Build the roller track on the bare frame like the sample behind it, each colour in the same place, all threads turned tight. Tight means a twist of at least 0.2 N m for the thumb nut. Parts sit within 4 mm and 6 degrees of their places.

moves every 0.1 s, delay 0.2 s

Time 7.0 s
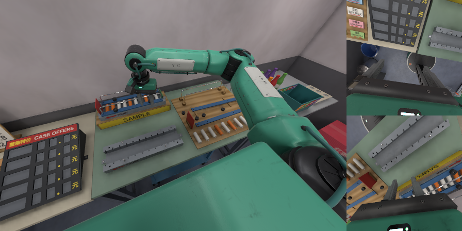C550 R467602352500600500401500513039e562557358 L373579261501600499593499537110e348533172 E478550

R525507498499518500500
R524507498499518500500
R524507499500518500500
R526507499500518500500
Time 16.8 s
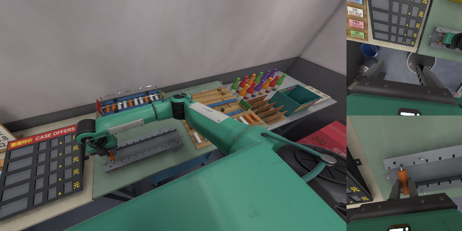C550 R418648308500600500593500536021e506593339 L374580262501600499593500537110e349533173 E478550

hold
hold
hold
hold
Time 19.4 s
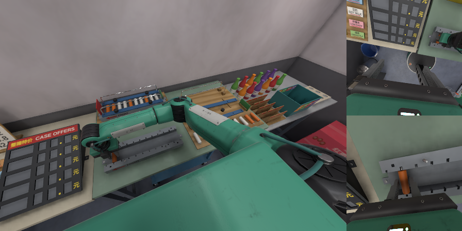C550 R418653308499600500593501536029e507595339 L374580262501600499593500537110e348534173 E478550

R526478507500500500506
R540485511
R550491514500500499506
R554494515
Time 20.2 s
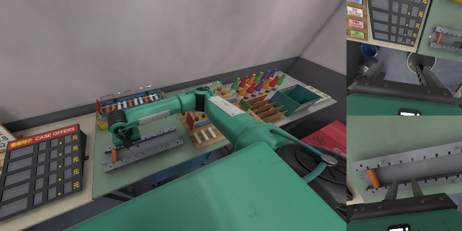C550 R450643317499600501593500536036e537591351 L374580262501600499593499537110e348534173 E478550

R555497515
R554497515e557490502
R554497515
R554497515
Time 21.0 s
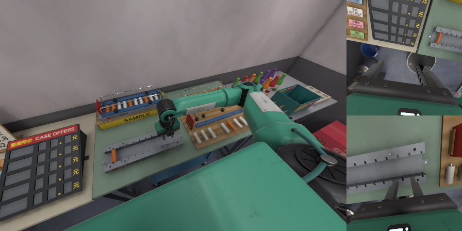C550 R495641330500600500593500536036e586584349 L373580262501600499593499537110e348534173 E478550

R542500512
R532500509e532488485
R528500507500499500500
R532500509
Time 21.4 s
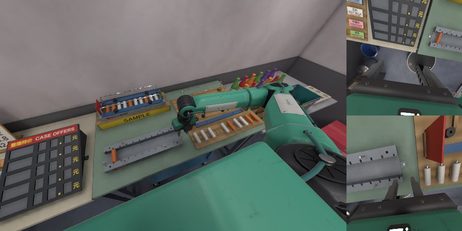C550 R512641335500600500593500536036e605579341 L373580262501600499593500537110e347534173 E478550

R540501511
R548502513
R553503514
R554503515
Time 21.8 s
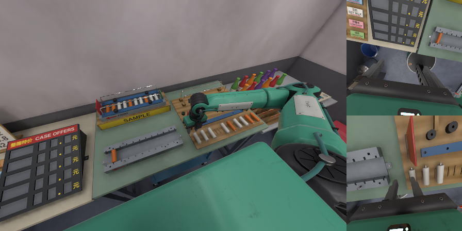C550 R528642340500600500593500537036e620574330 L373580262501600499593500537110e348534173 E478550

R554503516
R553504515
R553505515
R553505515
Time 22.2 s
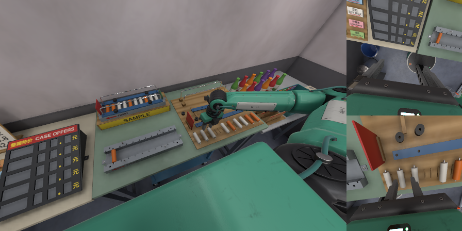C550 R551643347499600500593500537036e635567314 L373580262501600499593500537110e347534173 E478550

R553505515500500500500
R553505515
R550505515
R546506513
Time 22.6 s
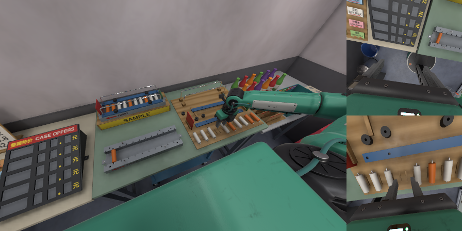C550 R573646354499600500593501537036e643560300 L373580262501600499593500537110e347534173 E478550

R537505510
R526503506
R514501503
hold
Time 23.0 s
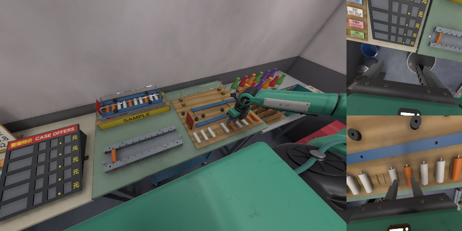C550 R589648358499600500593501537036e646557294 L373580262501600499593500537110e347534173 E478550

hold
R500499499
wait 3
R499500499
hold
R499499499
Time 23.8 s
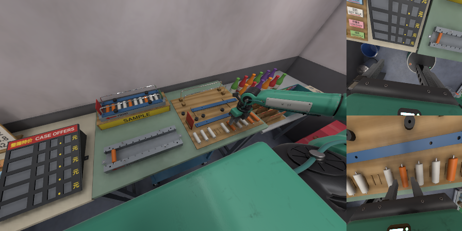C550 R590648359500600500593500537036e646557293 L373580262501600499593500537110e347534173 E478550

hold
hold
R500504498
R500509498500501500500
R500514499
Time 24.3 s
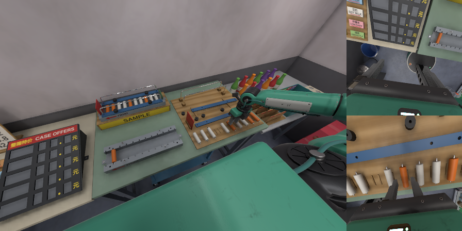C550 R590649359500600500593500537036e646557294 L373580262501600499593500537110e347534173 E478550

R500516499
R500515498
R501511498
hold
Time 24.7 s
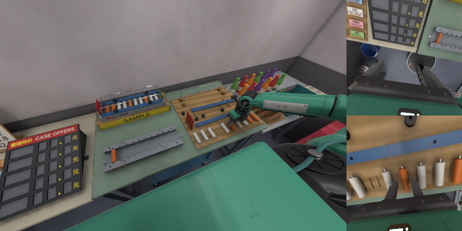C550 R590656358500600500593500536036e645558296 L373580262501600499593500537110e347534173 E478550

R500501499
hold
hold
R500499499500501500476
hold
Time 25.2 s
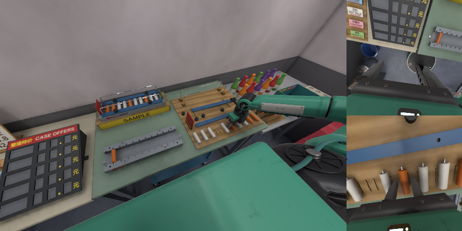C550 R590657358500600500593500536036e645559296 L373580262501600499593500537110e347534173 E478550

R500499499500500500500
hold
R500498499
R499493499
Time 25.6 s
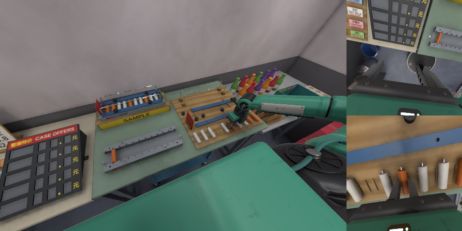C550 R590657358500600500594500535021e645559296 L373580262501600499593500537110e347534173 E478550

R498486499
R491479497
R480475494
R466477490
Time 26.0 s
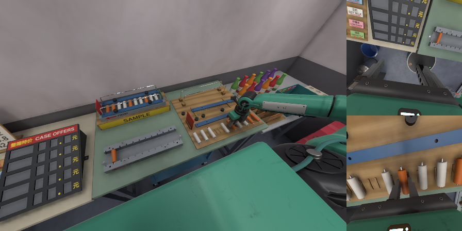C550 R588652358500600500593500535021e645558295 L373580262501600499593500537110e347534173 E478550

R455482486
R450485485500499500500
R448485485
R448485484e484512531
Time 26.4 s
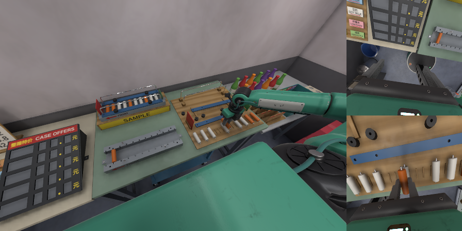C550 R571644353500600500593500536021e643561301 L373580262501600499593500537110e347534173 E478550

R449484484e480509534
R450483485e477511535
R450483485e473513537
R450484484
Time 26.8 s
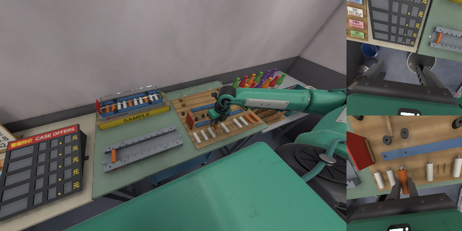C550 R550638347500600501593500536021e635565314 L373580262501600499593500537110e347534173 E478550

R452486485
R460491487
R469495490
R473497491
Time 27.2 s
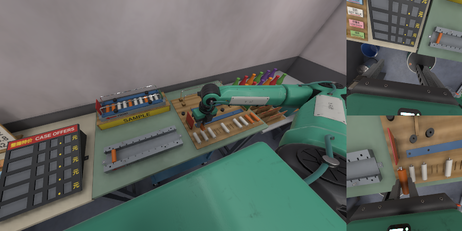C550 R530632341500600500593500536021e622571329 L373580262501600499593500537110e348534173 E478550

R470498491
R462501489e460508528
R453504486
R449506484
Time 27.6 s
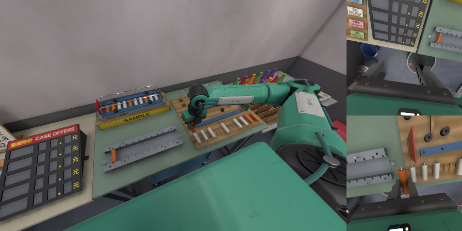C550 R516632337500600500593500536021e609574339 L373580262501600499593500537110e347534173 E478550

R448508484
R448508484
R448506484
R449505484
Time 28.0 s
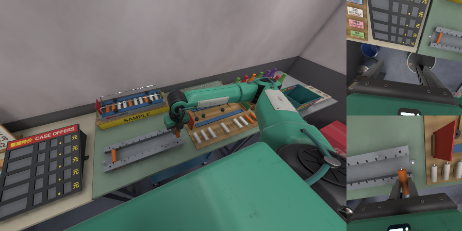C550 R494635331500600500593500536021e586581350 L373580262501600499593500537110e348534173 E478550

R449505484e441509509
R448506484e440508505
R448505484e441508501
R449505484e444507498
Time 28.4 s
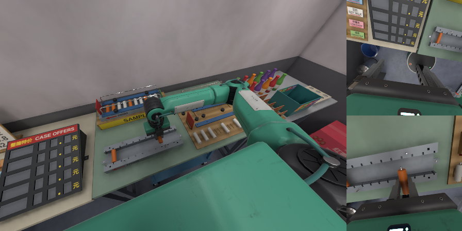C550 R472638325500600500593500536021e560585354 L373580262501600499593500537110e348534173 E478550

R449505485
R449505485
R449505484
R449505484
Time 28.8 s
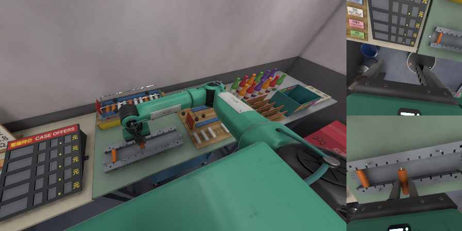C550 R450640318500600500593500536021e537588352 L373580261501600499593500537110e348534173 E478550

R452506485
R462509488
R474513492
R487515496
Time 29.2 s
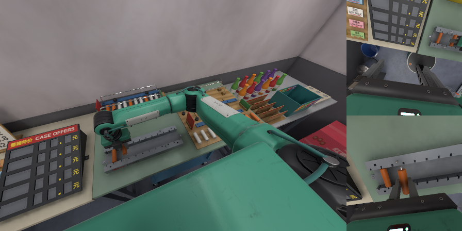C550 R430644312500600500593500536021e517590346 L374580262501600499593500537110e349534173 E478550

R496514499
R501508500
hold
hold
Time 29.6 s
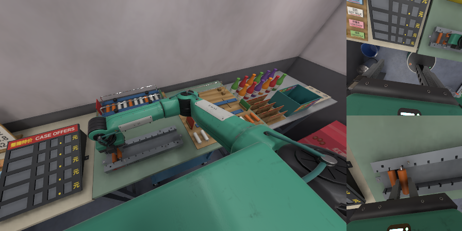C550 R426649311500600500593501536021e514593344 L374580262501600499593500537110e348534173 E478550

R501499499
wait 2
R502499500
R503499500
hold
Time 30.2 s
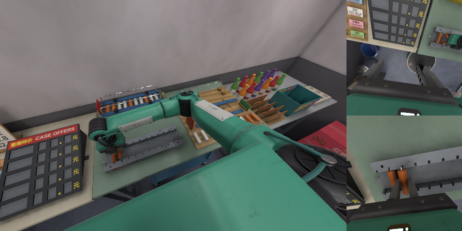C550 R426649311500600500593501536021e514593344 L374580262501600499593500537110e348534173 E478550

hold
hold
R501502498501501500500
R502505498501501501500
R502508498
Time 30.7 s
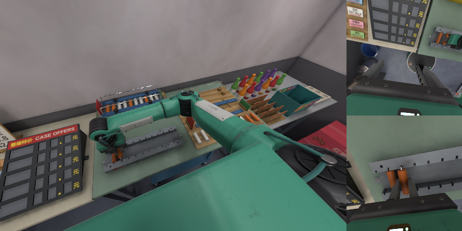C550 R427650311500600500593500536021e514593344 L374580262501600499593500537110e348534173 E478550

R502509499
R501509499
R501507499
hold
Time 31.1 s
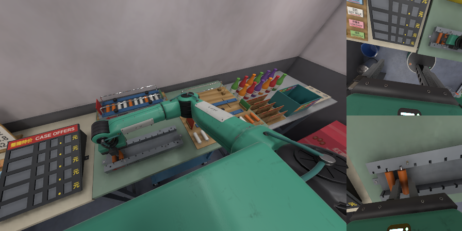C550 R427654311499600501594501535021e515595343 L374580262501600499593500537110e348534173 E478550

hold
hold
R501499499500500501510
R501499499500500501508
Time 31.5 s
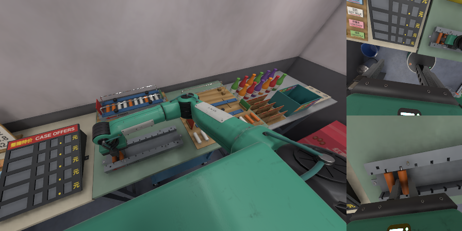C550 R427655311499600501594501535021e515595343 L374580262501600499593500537110e348534173 E478550

hold
R501499500
R501496500
R501490500
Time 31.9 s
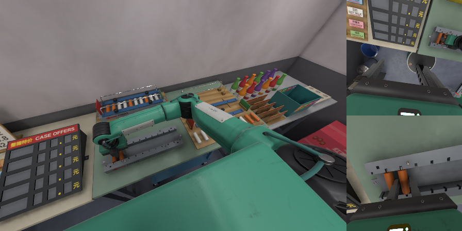C550 R427655311498600501594502535029e515595343 L374580262501600499593500537110e348534173 E478550

R506483501500500499500
R513476502
R525476505500500499506
R540483509
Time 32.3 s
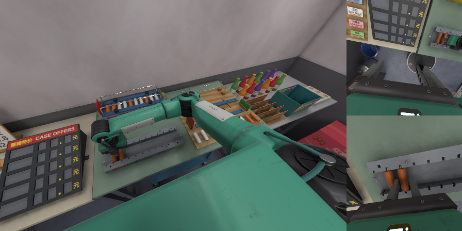C550 R429648311499600501594501535029e517592345 L374580262501600499593499537110e348534173 E478550

R550490511
R554492512
R554494512
R554496512
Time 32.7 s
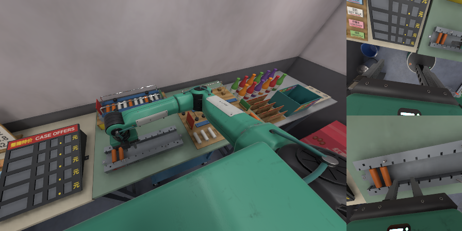C550 R447643316499600501594501535035e534590351 L374580262501600499593500537110e348534173 E478550

R549497511
R540497509
R533498507
R529499506
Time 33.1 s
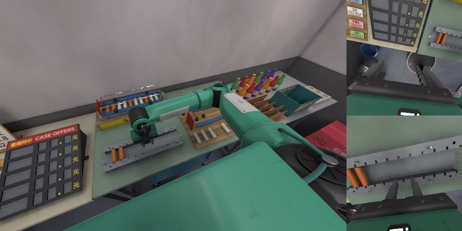C550 R469642321499600501594501535035e554588354 L373580262501600499593500537110e348534173 E478550

R533500507
R542501509
R551501511e554490492
R554502512e558488488
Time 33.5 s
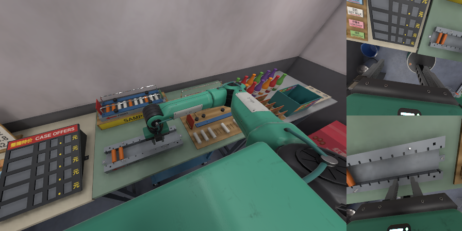C550 R482642324499600501593500535035e571587352 L373580262501600499593499537110e348534173 E478550

R554503512e559488484
R554505511499499500500
R554506512
R554507512
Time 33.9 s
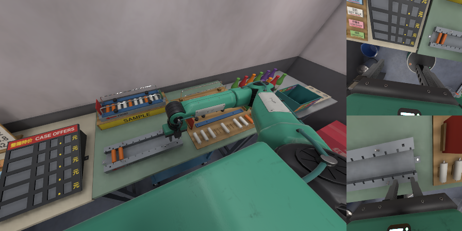C550 R504643329499600500593501536035e595582346 L373580262501600499593499537110e348534173 E478550

R552508511
R547508510
R538507509
R525504506
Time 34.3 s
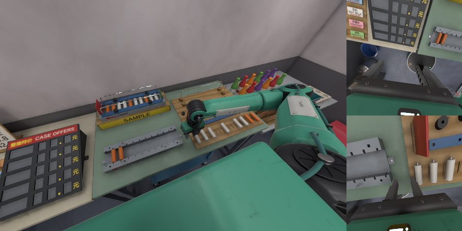C550 R525647334499600500593501536035e617577332 L373580262501600499593500537110e347534173 E478550

R514502503
hold
hold
hold
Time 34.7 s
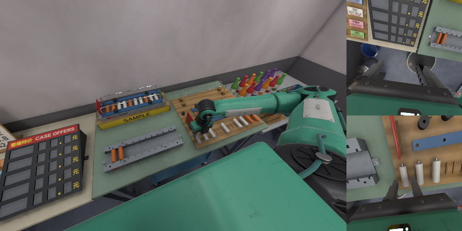C550 R532648336499600500593501536035e623575327 L373580262501600499593500537110e347534173 E478550

R501499499
R501500499
R501504499
R500509499
R500514500e496503503
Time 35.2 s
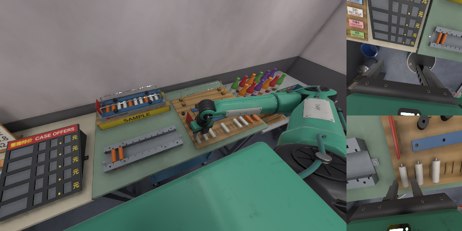C550 R532649336499600500593501536035e623575327 L373580262501600499593500537110e348534173 E478550

R500517500e494503504
R500515500e496503503
R501511500e497505501
R501506499
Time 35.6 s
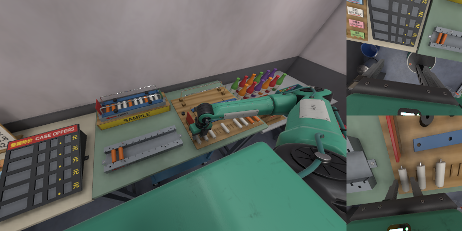C550 R532656336500600500593500536035e622577328 L373580262501600499593500537110e348534173 E478550

hold
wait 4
R500499500
hold
hold
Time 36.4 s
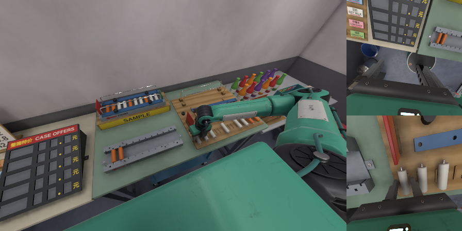C550 R532657336499600500593501536035e622577328 L373580262501600499593500537110e348534173 E478550

hold
R500500499500500500477
hold
hold
R501499499
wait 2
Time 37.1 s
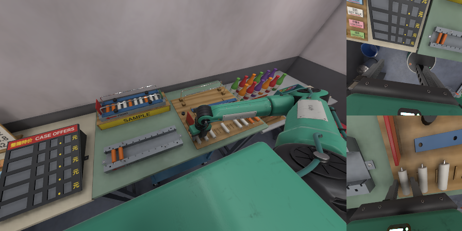C550 R532657336499600500593500536021e622577328 L373580262501600499593500537110e348534173 E478550

R500496499
R500490499
R496483498
R488477496
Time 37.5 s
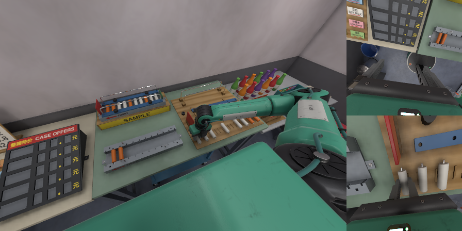C550 R532655336499600500593500536020e622577328 L373580262501600499593500537110e348534173 E478550

R475477494
R461482491
R452487489
R448489488e446511533
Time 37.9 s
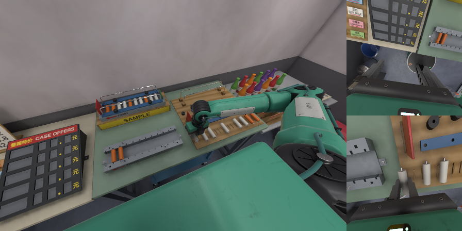C550 R522647334499600500593500536020e614578335 L373580262501600499593500537110e347534173 E478550

R448490488e443509530
R448491487e441509526
R448493487
R449494487
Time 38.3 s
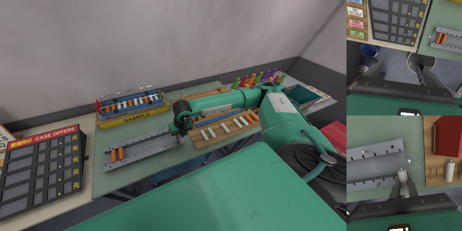C550 R500643329500600500593500536020e591583347 L373580262501600499593500537110e348534173 E478550

R449495488
R448496488
R452497488501500500500
R459498489
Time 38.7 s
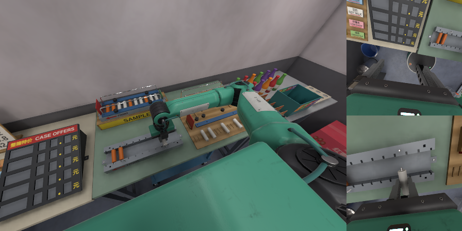C550 R478641324500600500593500536020e566587353 L373580262501600499593500537110e348534173 E478550

R467499492
R473499494500500501500e471499500
R472500493
R464501491
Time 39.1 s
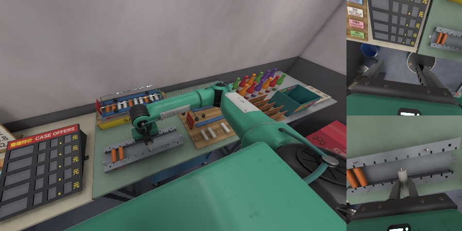C550 R462641320500600501593500536020e549588354 L374580262501600499593500537110e348534173 E478550

R456503489
R451503488
R457507489
R469512492
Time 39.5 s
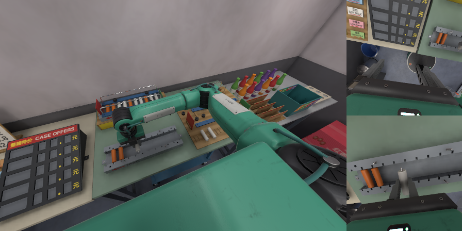C550 R444642316500600500593500536020e531589351 L373580262501600499593500537110e348534173 E478550

R483515495
R493515498
R499511500
hold
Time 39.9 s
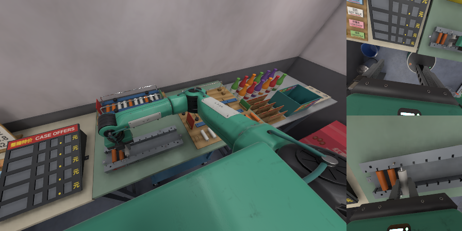C550 R435648314500600500593500536020e522592347 L374580262501600499593500537110e348534173 E478550

hold
hold
hold
hold
R502499499
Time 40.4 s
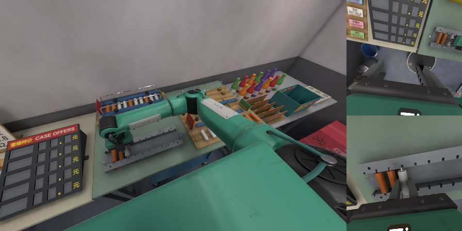C550 R435649314500600500593500536020e522592347 L374580262501600499593500537110e348534173 E478550

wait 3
R502502500
R502506501
R502509501
R501509500
R501508500
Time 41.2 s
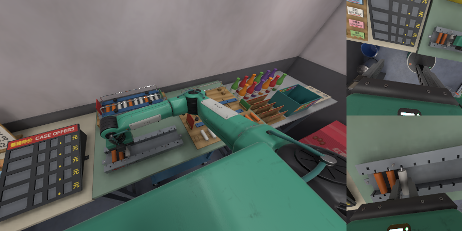C550 R435651315500600500593500536020e523594347 L374580262501600499593500537110e348534173 E478550

R501506500
hold
R501501499
hold
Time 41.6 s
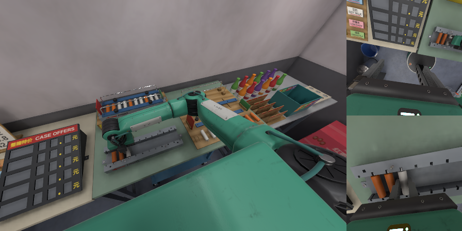C550 R435655315500600500593500536020e523595346 L374580262501600499593500537110e348534173 E478550

hold
R502499500500500500510
R502499500500500500508
hold
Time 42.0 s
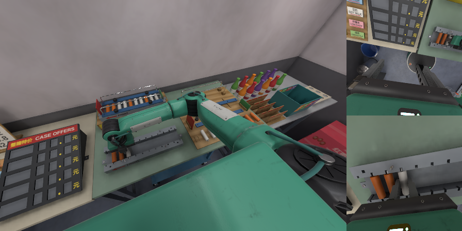C550 R435655315500600500593500536020e523595346 L374580262501600499593500537110e348534173 E478550

R501498499
hold
R501493499
R502486500
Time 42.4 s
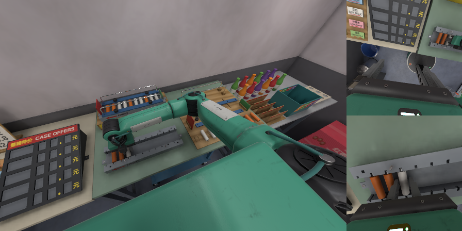C550 R435655315500600500593500536028e523595346 L374580262501600499593500537110e348534173 E478550

R509478501
R519474503500500500506
R534479508
R547487510
